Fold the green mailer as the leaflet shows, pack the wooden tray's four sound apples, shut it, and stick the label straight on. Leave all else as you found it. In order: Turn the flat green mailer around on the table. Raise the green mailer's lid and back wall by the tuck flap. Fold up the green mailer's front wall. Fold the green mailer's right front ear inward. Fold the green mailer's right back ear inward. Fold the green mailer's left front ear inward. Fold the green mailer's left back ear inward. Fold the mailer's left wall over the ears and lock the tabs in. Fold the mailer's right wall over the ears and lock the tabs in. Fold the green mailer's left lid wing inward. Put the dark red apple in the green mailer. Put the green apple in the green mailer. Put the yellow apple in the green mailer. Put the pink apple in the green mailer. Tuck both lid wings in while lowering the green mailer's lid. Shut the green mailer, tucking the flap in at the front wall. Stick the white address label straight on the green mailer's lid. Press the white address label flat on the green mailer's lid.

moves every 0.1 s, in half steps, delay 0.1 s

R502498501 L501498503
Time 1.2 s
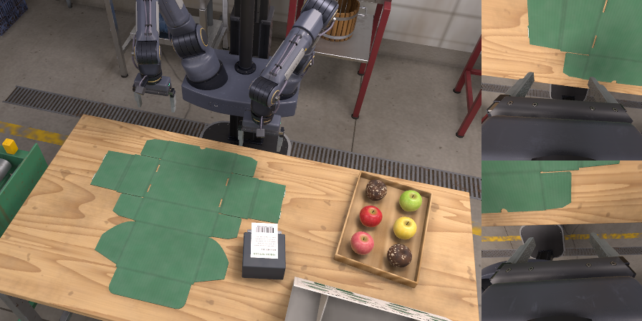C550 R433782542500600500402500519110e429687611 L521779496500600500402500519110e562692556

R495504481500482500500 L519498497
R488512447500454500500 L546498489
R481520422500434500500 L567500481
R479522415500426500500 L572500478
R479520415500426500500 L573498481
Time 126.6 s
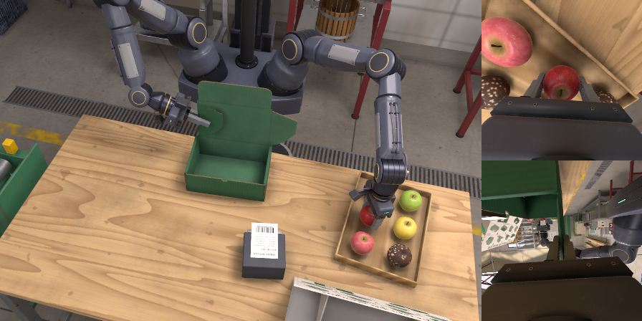C550 R481769513592534482518502598008e409682560 L606802445500600500483500599065e609714517

L476392510501494498500
L438412524505482493500e475442513
L395438538510470491500
L365464547514464488500
L362474550514460488500
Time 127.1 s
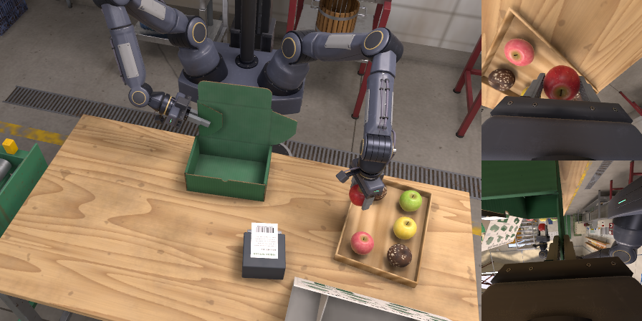C550 R481769513592534482518502598008e409682559 L587781451505600506465496594065e601697520

L357478550514460488500
L359480551514460488500e435484475
L358482553514460487500e432492471
L361484552514460488500e431498469
L362488550512460488500e425502466
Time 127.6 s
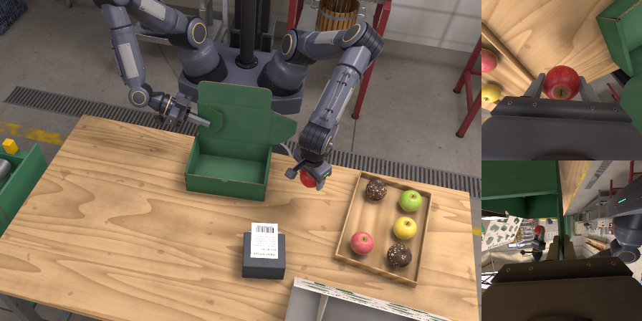C550 R481769513592534482518502598008e409682560 L555777463512597519437492577065e587692516

L360494549512460488500e422510465
L364500549512460488500
L362500548514460488500
L368502546513462490500
L368502546511462489500
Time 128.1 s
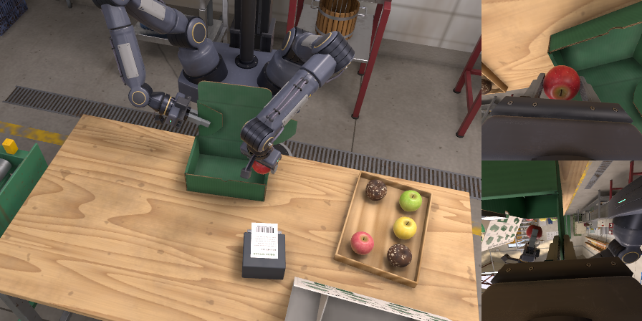C550 R481769513592534482518502598008e409682559 L516776476513592536412494547065e562695506

L367502548511462489500
L369506549511462489500e411536484
L393526552510468491500e430538486
L422548556508476492500e450534490
L465566552503488497500
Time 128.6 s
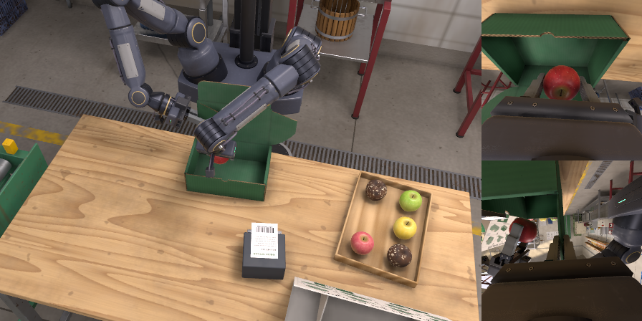C550 R480769513592534482518502598008e409682559 L487782489509588547402500519065e542703503

L492576549
L509580545
L510576543
L510564539
L508554532500500500510
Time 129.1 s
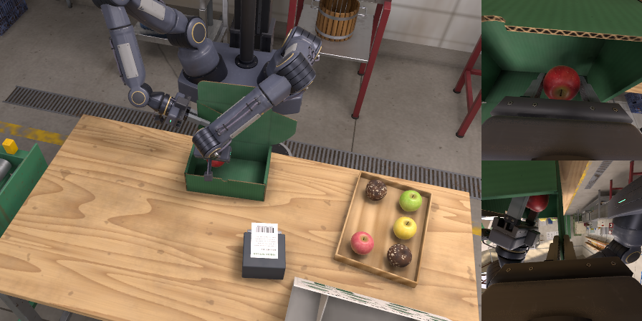C550 R480769513592534482518502598008e409682559 L486801501509587548402500518065e541708501

L506530518500500500509
hold
hold
hold
hold
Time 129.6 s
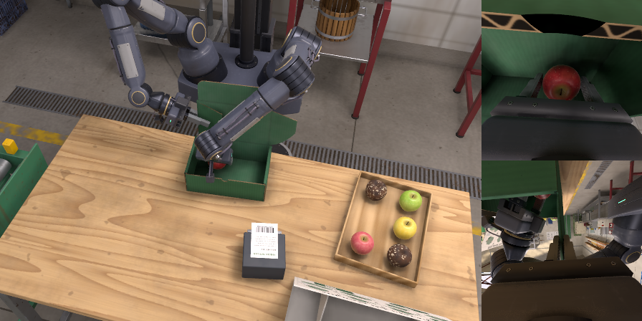C550 R480769513592534482518502598008e409682559 L487805503509587548402500518074e541709500

hold
hold
hold
hold
hold
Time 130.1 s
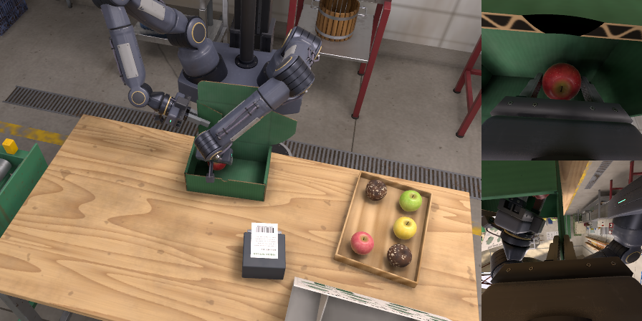C550 R480769513592534482518502598008e409682559 L487805503509587548402500518074e541709500

L504498502
hold
hold
hold
L497460481
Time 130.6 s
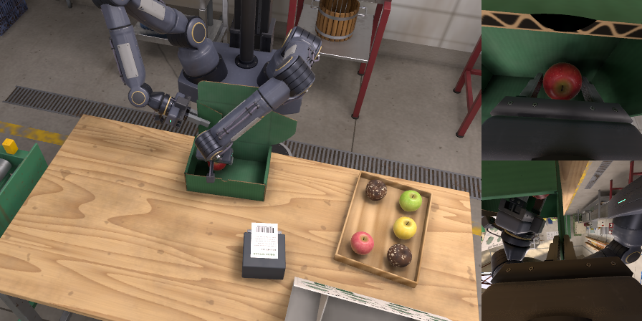C550 R480769513592534482518502598008e409682559 L487805503509587548402500518074e541709500

L494422458e508480508
L491398444e506476511
L503404447498498499500e506476511
L543420449496494500500e534466512
L591444449492490499504e570458514
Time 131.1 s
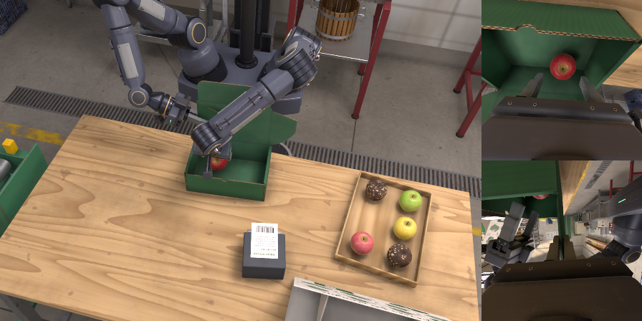C550 R480769513592534482518502598008e409682559 L486785492508588547401500517074e542704502

L633472452487488499500e596454519
L648488458486486498506e602456526
L658494460486484498500e603460533
L655496462486486498500e594468535
L657496462486486498500e588472539
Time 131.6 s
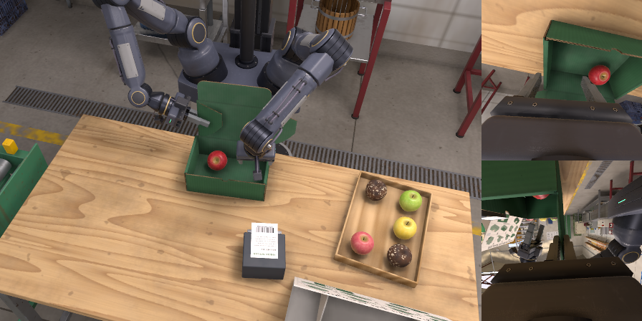C550 R480769513592534482518502598008e409682560 L521780480504593538400502504080e565693508

L654498465486486498504e577478539
L652502469486486498500e568484540
L649506472486486498500e562490537
L647508475486486496500e557494535
L646510479486486496503
